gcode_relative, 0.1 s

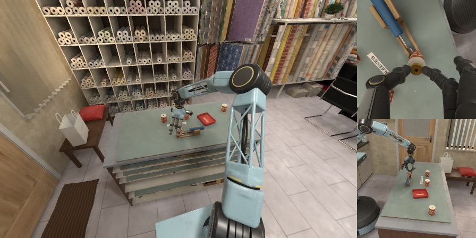R 767 -31 971, -3 2 -100, -80 60 4, 24, tips 0 -25 175, 30 95 176, 0 22 177, -30 95 177. Base. Camera 22 181 1692, 74 -21 -64, -27 -96 0

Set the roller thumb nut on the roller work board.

G91 G1 X0.0 Y0.1 Z1.0 A0.0 B0.0 C7.1 S9.0
